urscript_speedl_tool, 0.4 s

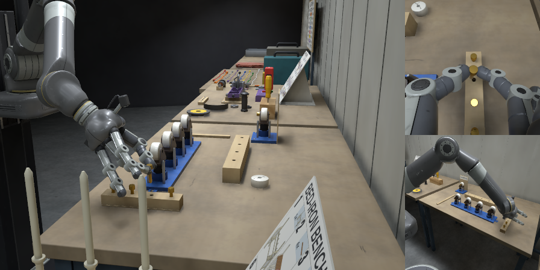R -139 336 968, 75 64 -14, -22 5 -97, 8, tips 0 -16 175, 30 108 169, 0 16 177, -30 110 169. Base. Camera 443, 0 26 97, 100 1 0

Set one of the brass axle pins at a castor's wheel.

speedl(in_tool([0.046, -0.072, -0.108, 0.03, -0.09, 1.38]), a=5)
rq_move(255)
set_thumb([0.000, 0.000, 0.000])
set_index([0.000, -0.027, 0.013])
set_middle([0.000, 0.000, 0.000])
set_ring([0.000, -0.018, 0.010])
set_base([0.000, 0.000, 0.000])
